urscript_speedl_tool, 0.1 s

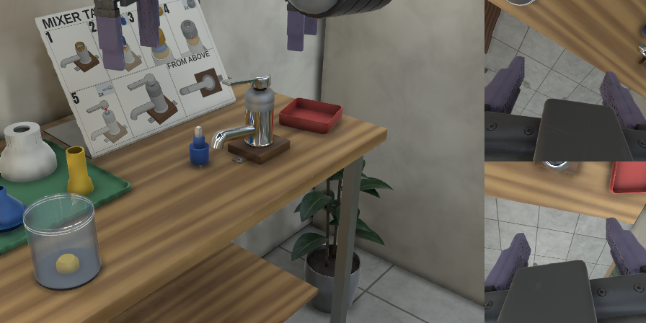R 113 345 1124, 0 100 0, 33 0 94, 94. L -155 277 841, 0 100 0, 33 0 94, 94. Base. Camera 1453, 0 48 88, 100 0 0

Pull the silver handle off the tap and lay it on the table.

speedl(in_tool([0.000, 0.000, 0.000, 0.00, 0.00, 0.00]), a=5) # right
rq_move(0) # right
speedl(in_tool([0.000, 0.000, 0.000, 0.00, 0.00, 0.00]), a=5) # left
rq_move(0) # left
set_base([0.064, -0.059, 0.49])
